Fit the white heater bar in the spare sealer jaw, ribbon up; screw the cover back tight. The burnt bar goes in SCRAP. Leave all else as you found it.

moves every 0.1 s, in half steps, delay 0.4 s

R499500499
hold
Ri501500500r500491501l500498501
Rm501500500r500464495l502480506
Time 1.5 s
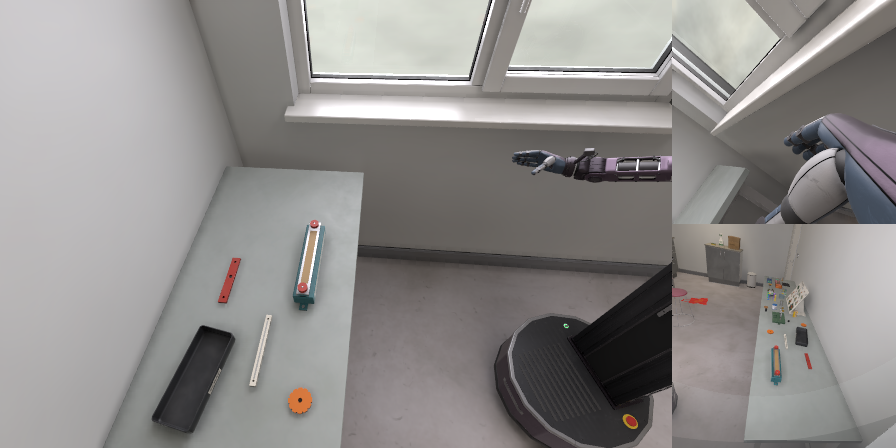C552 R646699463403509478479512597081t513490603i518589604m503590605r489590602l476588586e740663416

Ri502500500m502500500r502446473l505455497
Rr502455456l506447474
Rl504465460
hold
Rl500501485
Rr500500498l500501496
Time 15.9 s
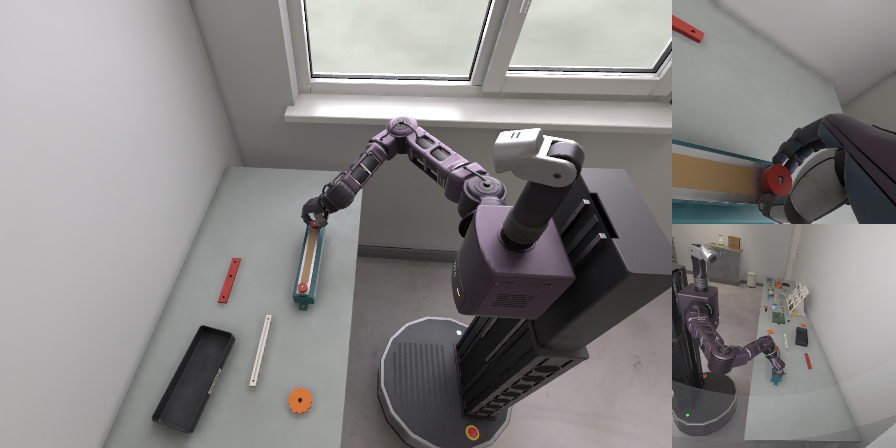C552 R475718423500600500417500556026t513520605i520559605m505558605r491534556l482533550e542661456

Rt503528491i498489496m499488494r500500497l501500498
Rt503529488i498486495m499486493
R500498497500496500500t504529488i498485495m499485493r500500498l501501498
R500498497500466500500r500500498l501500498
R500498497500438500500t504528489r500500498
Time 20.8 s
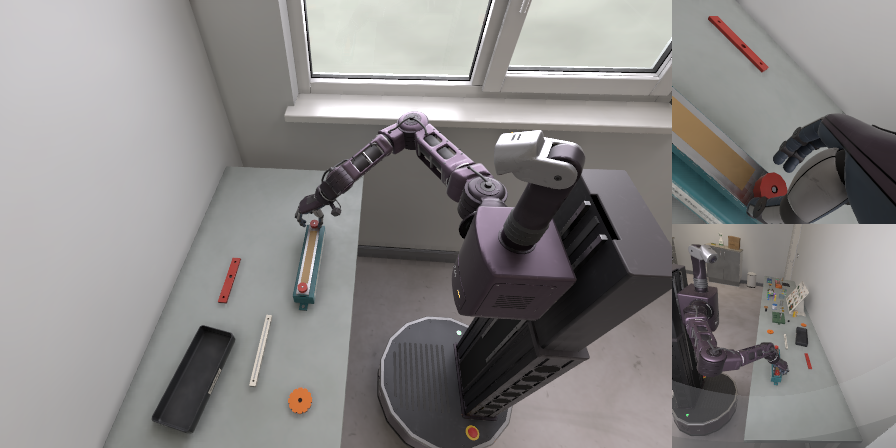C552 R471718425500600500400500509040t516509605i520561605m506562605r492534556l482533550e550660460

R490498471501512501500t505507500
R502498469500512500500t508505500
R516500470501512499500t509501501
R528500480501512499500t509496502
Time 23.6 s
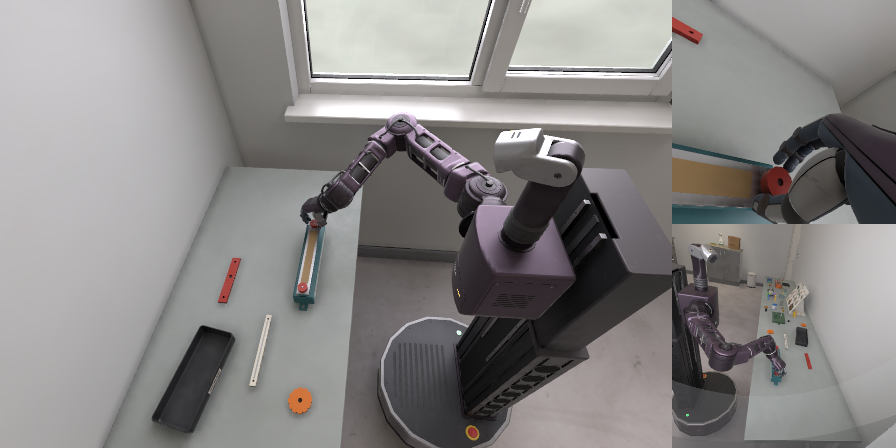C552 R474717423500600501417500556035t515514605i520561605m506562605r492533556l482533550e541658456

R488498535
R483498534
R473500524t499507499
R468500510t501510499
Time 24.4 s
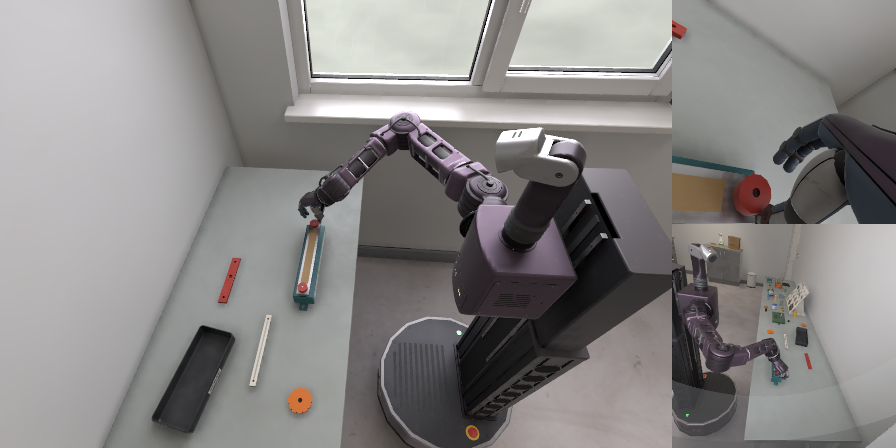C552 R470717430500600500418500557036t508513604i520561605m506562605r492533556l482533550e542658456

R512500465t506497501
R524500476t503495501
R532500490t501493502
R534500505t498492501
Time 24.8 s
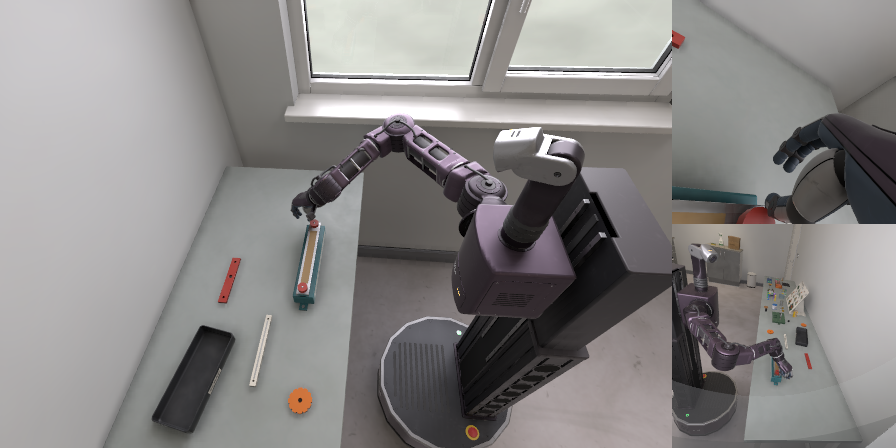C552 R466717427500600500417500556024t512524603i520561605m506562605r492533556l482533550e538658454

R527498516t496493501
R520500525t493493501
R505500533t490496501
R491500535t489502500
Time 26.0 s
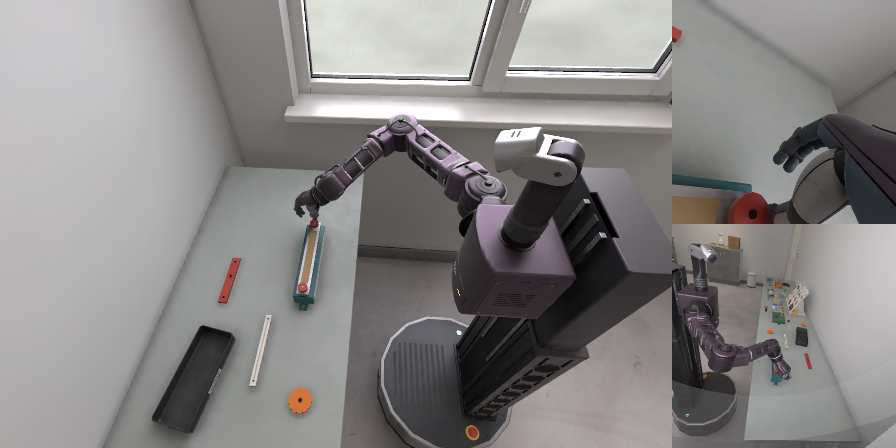C552 R467717429500600501417500556031t505518604i520561605m506562605r492533556l482533550e540659455

R533502486t505489503
R537502502t502486503
R533502516t498486502
R523502528t495488501
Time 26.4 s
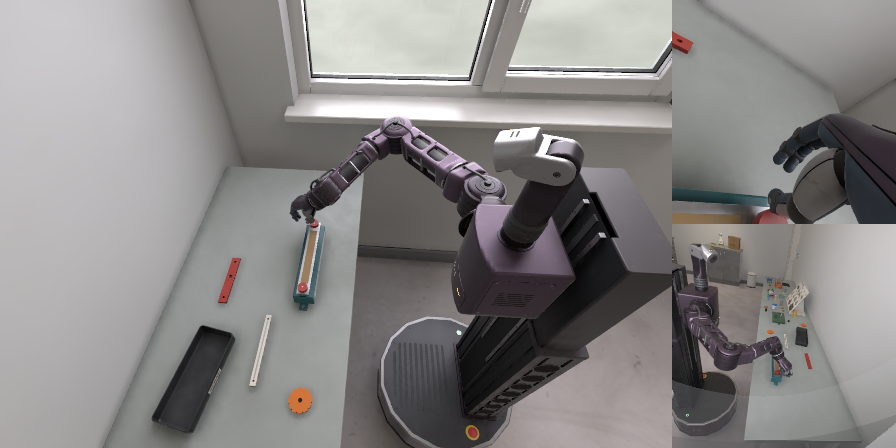C552 R467717423500600500417500556021t514528602i520561605m506562605r492533556l482533550e538659453

R508502533t492493500
R493502534t491500500
R479500524t490506499
R471500513t493511499
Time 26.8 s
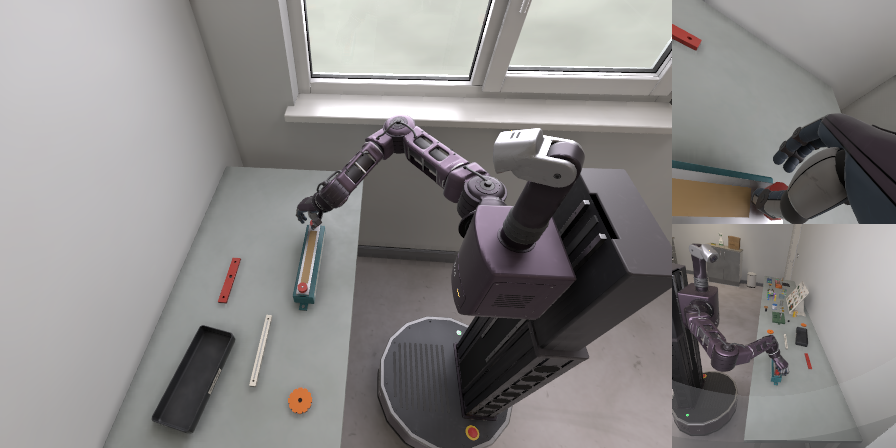C552 R472717424500600500417500556035t521514605i520561605m506562605r492533556l482533550e542659456

R468498497t497514499
R471498480t502513500
R483498469t505509500
R498500464t507504500
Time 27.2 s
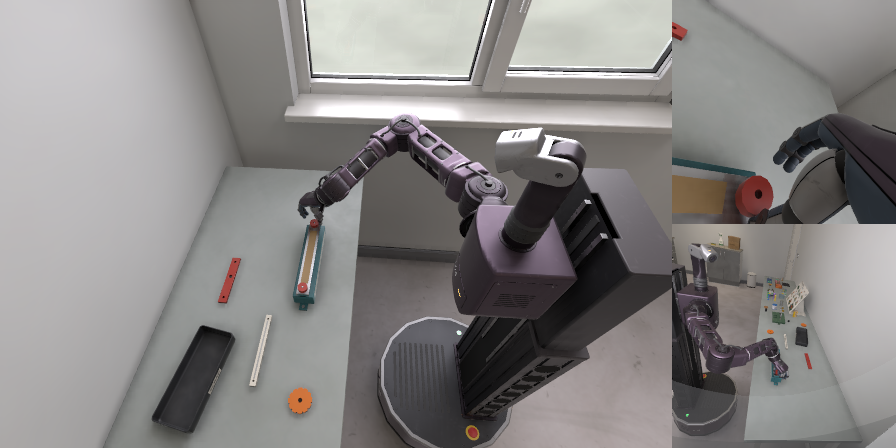C552 R471717429500600500418500557044t509505604i520561605m506562605r492533556l482533550e543659456

R514500468t506499501
R525500474t505496501
R536500486t502493502
R545500497t499492501
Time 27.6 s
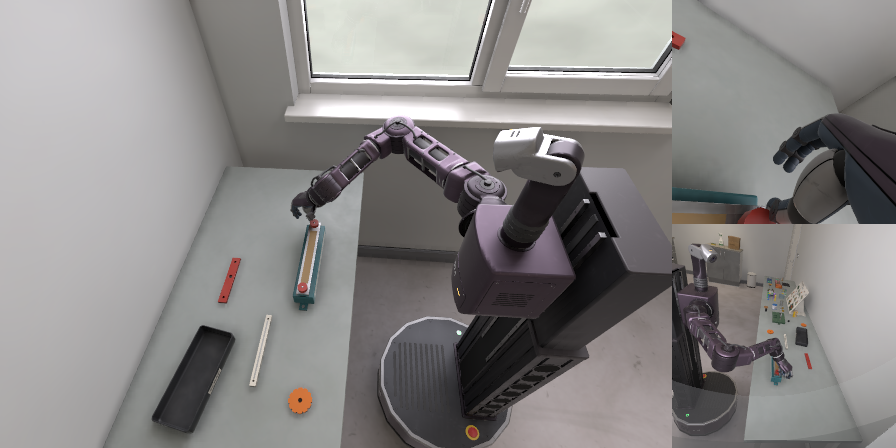C552 R466717426500600500417500556025t509524603i520561605m506562605r492533556l482533550e538660454

R542500502t496499500
R527500503t496510498i500496499m500497499r500500499l500500499
Rt499519495i499492498m499493498r500500497l501500498
Rt501522493i499490497m499490497
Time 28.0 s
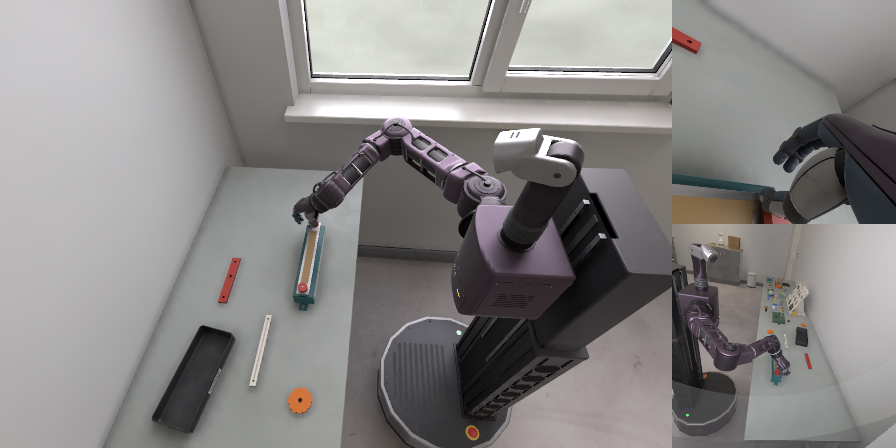C552 R470717422500600501417500556028t518521604i520561605m506562605r492533556l482533550e540660455

Ri499492498l501500498
Rt501520494i499492499r500500498l501500498
R500498500r500500498
R500498500500492500500r500500498l500500498
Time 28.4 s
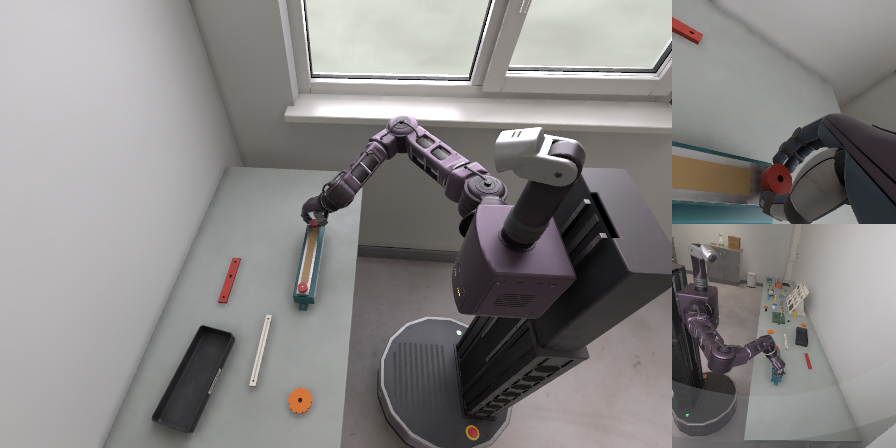C552 R475717422500600501417500556021t514524603i519557604m505558604r492533554l482533549e542660456

R499498499500454500500i499491498r500500498l500500498
R499498499500412500500r500500498
R500498500500390500500
R500498500500390500500r500501498l500501498
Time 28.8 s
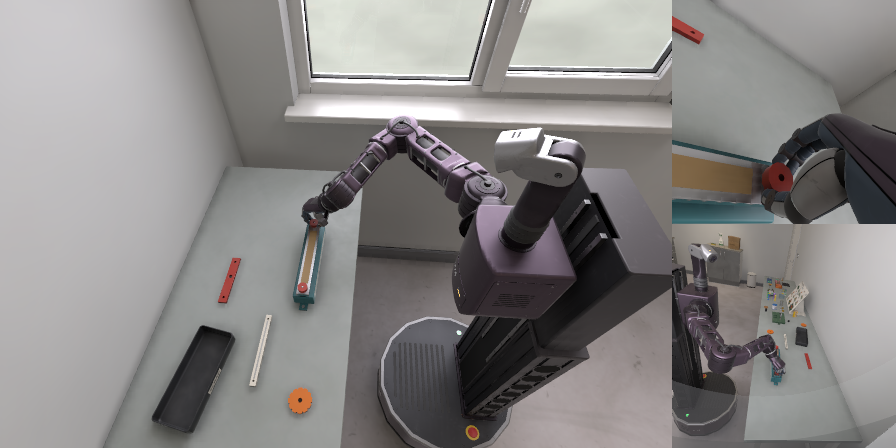C552 R475717422500600500417500555020t513524604i519558605m505557604r492533552l483533547e543660456

R497494500499418501500
R497490500498456504500
R499490499
R499492499i499491497r500501499l500501499
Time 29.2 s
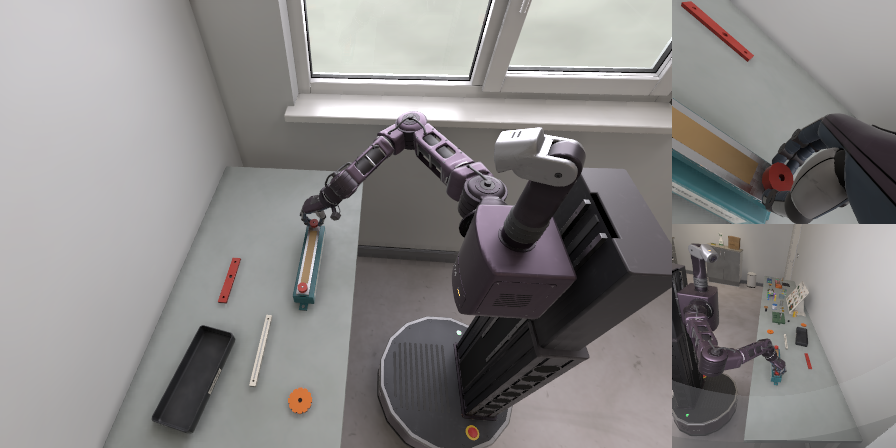C552 R475717422501600501400501496020t513525604i519558605m505558604r492533550l482533545e552660461

R499496499500500500500
hold
hold
R499486499r499501499
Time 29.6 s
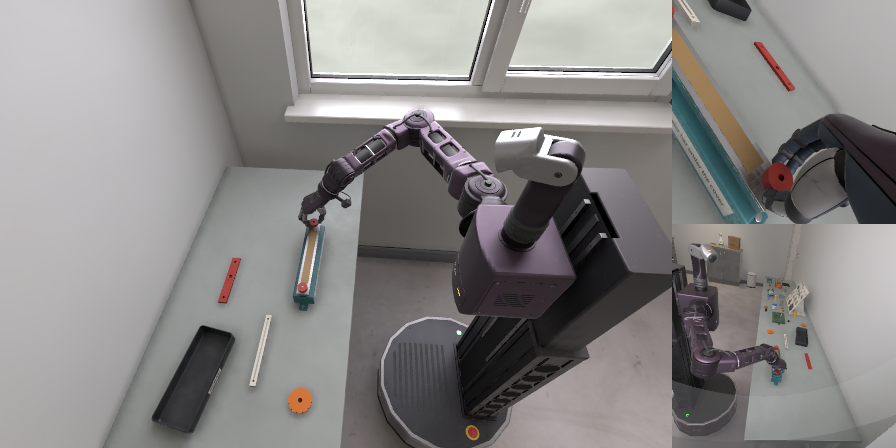C552 R475716423500600500403500477020t513524604i520557605m505558604r492534548l482534543e554659462

R501474501
R516468521500506500500
R534474544500510500500
R552496567499514501500
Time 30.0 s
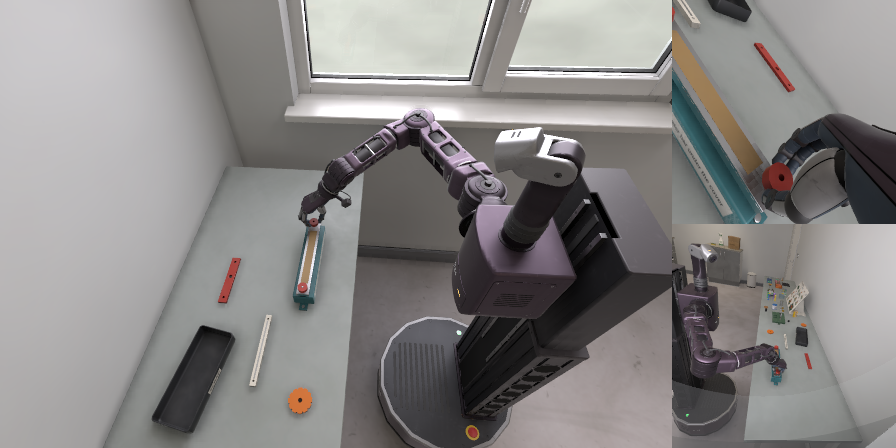C552 R475715423500600500403500477020t513524604i520557605m505558604r492535547l482535543e554659462

R560524573499516501500
R548562559500518500500
R529584536500516500500
R515588516500512500500
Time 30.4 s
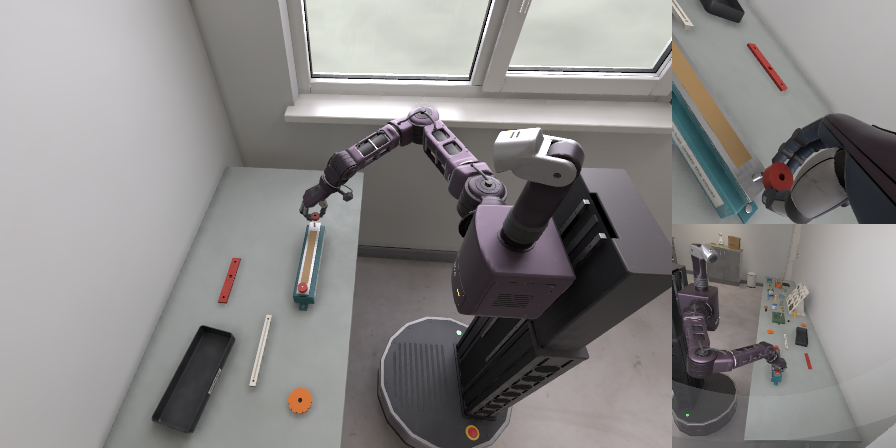C552 R479710428500600500402500481020t513525604i520558605m505558604r491536547l482535543e563658464

R507572505
R503548500
R501528499t502514496i499493498m500495499
R500514497t501505499i500497500m500498500
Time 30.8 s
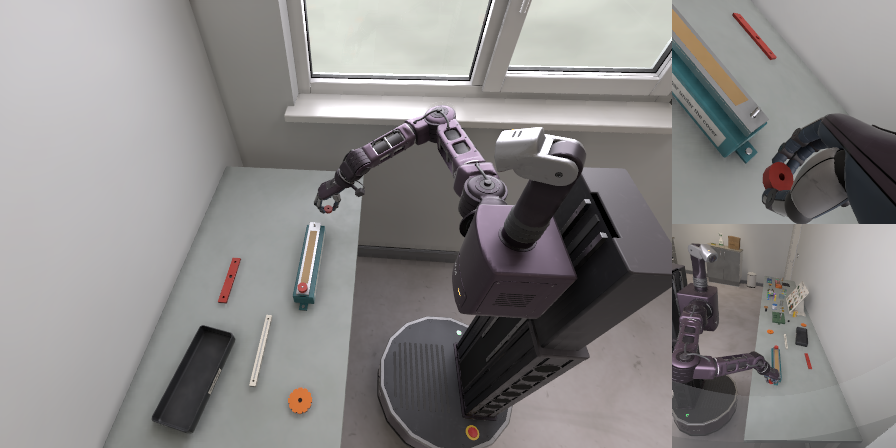C552 R487723439499600499400499492020t513525604i520558605m505558604r491536547l482535543e570661465

Rt500499500i500501500m500501500
Rt500497500i500503500m500503500
Rt500496500i500505500m500505500
hold
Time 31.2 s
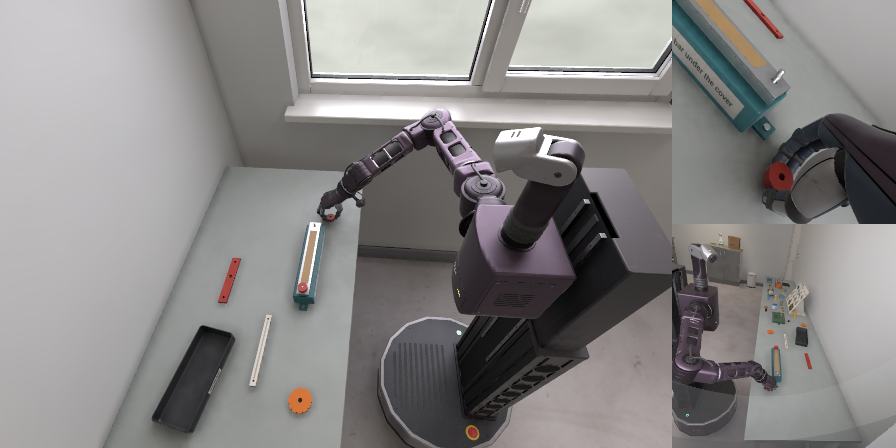C552 R487732439499600499400499493021t513525604i520558605m505558604r491536547l482535543e569663465

Rt500495500i500502500m500501500r500500501l500500501
Rt500495500r500499503l500499503
hold
Rm501500501r500499505l501498505
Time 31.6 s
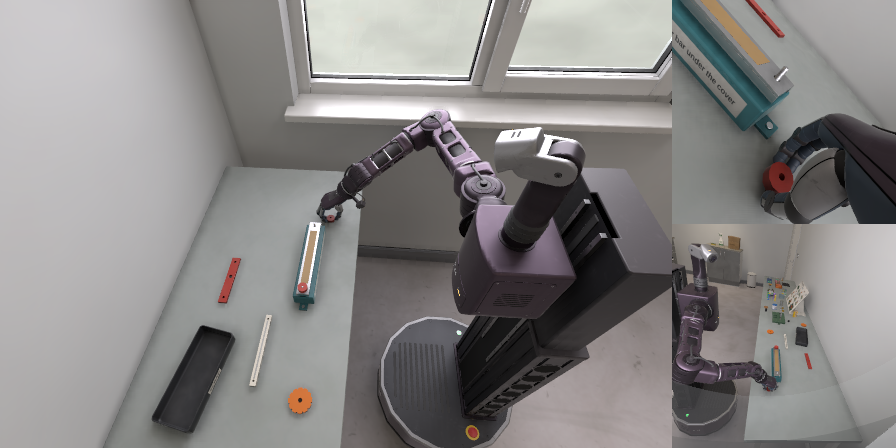C552 R487732439499600499400499493028t513521604i520562605m505562604r491536547l482535543e568663465

Rl500500503
Rr500500503
Rr500500502l500500501
hold
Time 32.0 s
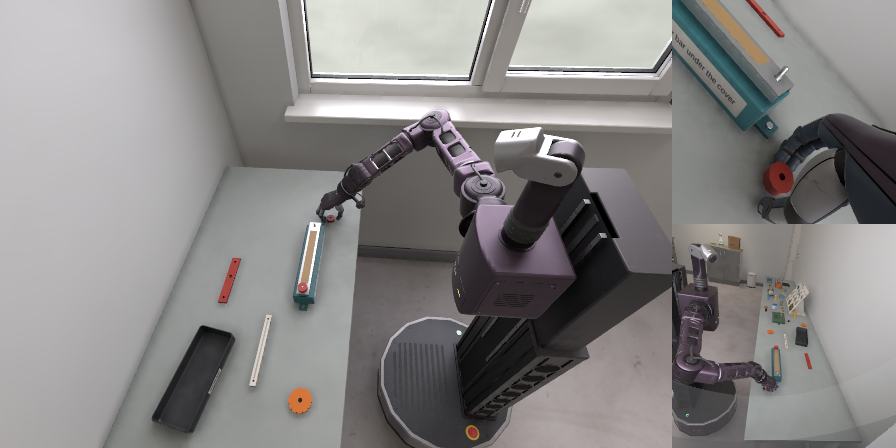C552 R487732439499600499400499493033t513516604i520563605m505562604r491535550l481534545e568663465

R500492500r500500502
R500478500l501500501
R500456494500502500500r500500501
R499430487
R493418468500504500500
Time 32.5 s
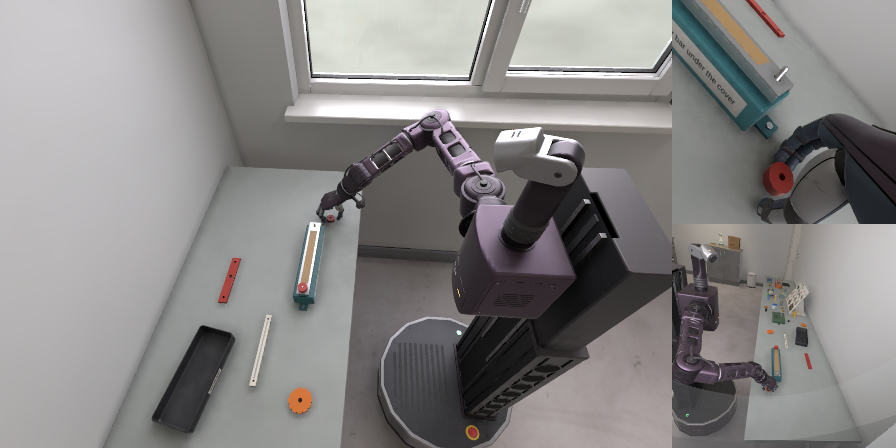C552 R487732439499600499400499493034t513516604i520563605m506563605r491534554l482533548e569663465

R486414443500506500500l500499501
R478430415500508500500m500501500e448484493
R473452395501508499500e424486485
R469476385501508499500e405488475
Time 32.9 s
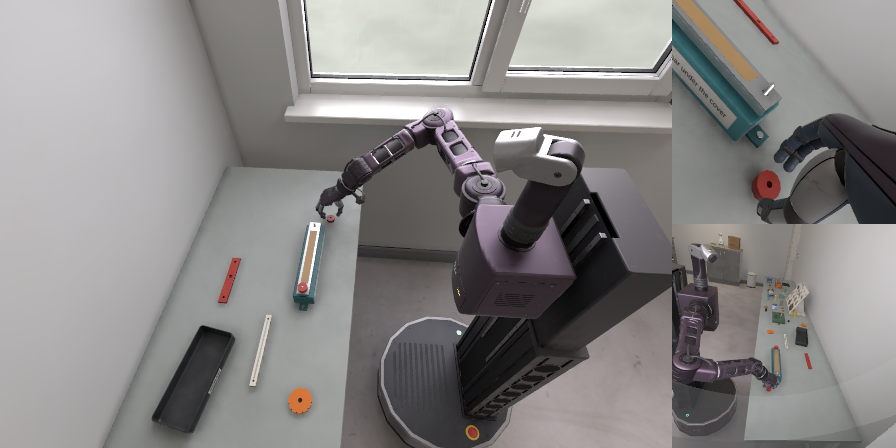C552 R487722438499600499400499494034t513516604i520563605m506563605r491534555l482533549e570661465

R470490379500508500500
R470498379500508500500
R471500378500508500500
R471500378500508500500e390498435
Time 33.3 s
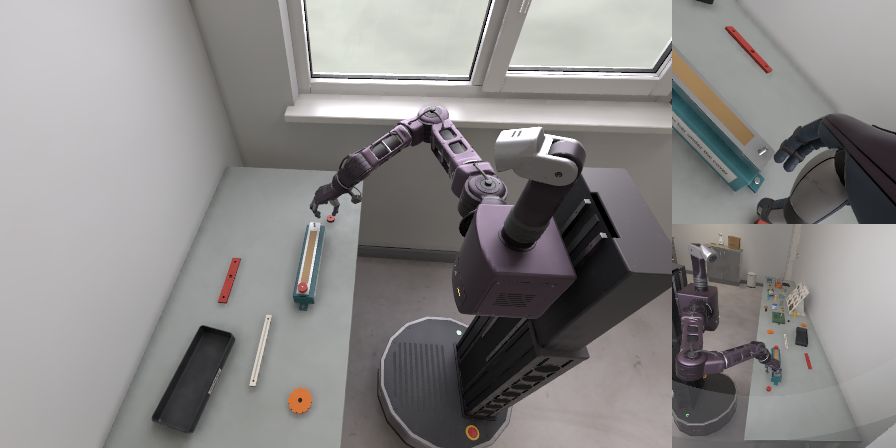C552 R482710419499600500400499500034t513516604i520563605m506563605r491534555l482532550e557658463

R471500378499510499500
R471500381500510500500
R472500382500508500500
R475502394500506500500
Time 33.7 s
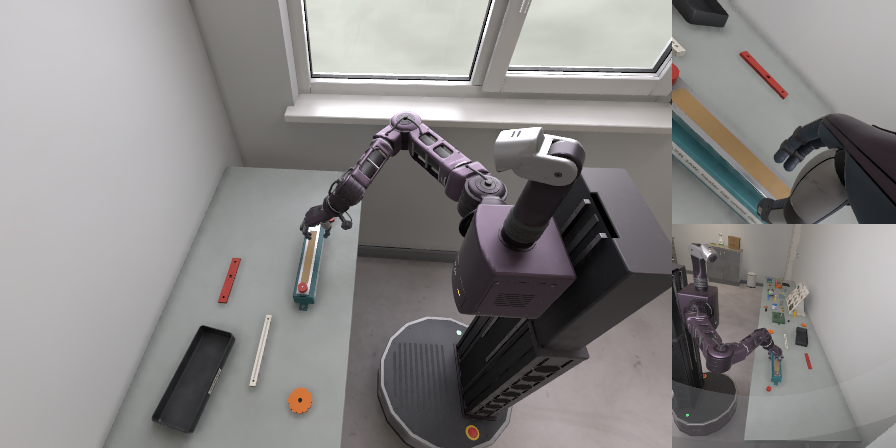C552 R477710399499600500400499505035t513516604i520563605m506564605r491534555l482532550e536658452

R479504411500504500500
R486504440
R495502470
Re490404471
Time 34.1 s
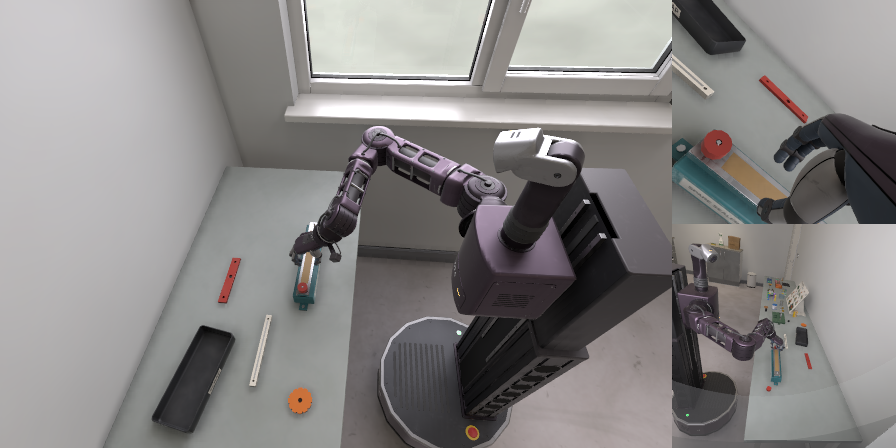C552 R471710376500600500401500511035t513516604i520563605m506564605r491534555l482532550e518659435

hold
R501500499
hold
hold
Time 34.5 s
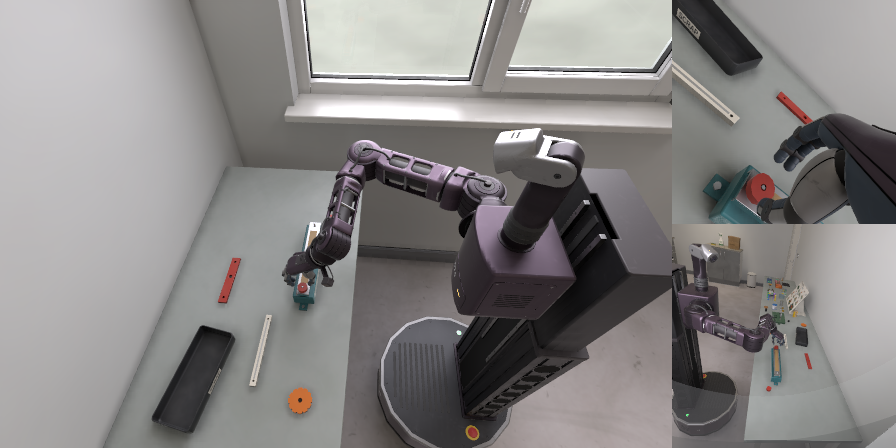C552 R468711366500600500401500513035t513516604i520563605m506564605r491534555l482532550e513659428

R503498497500502500500
hold
hold
R501514499
R500528500
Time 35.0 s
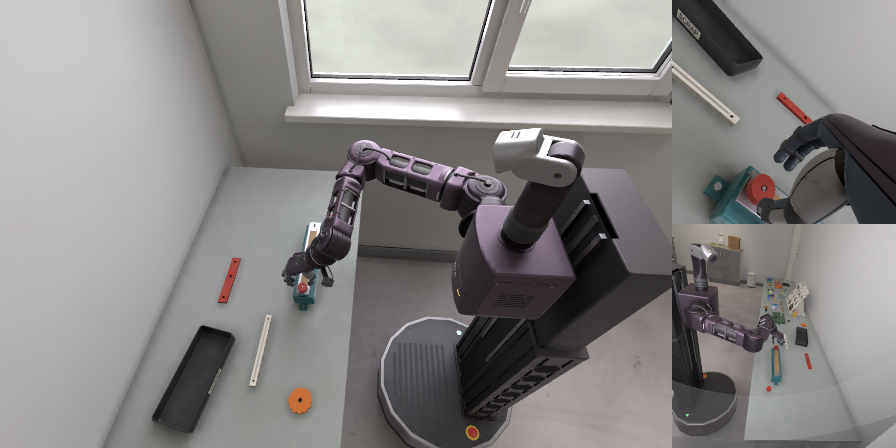C552 R468711366500600500401500512035t513516604i520563605m506564605r491534555l482532550e513659428

R500536500
R501532499
R501522499
hold
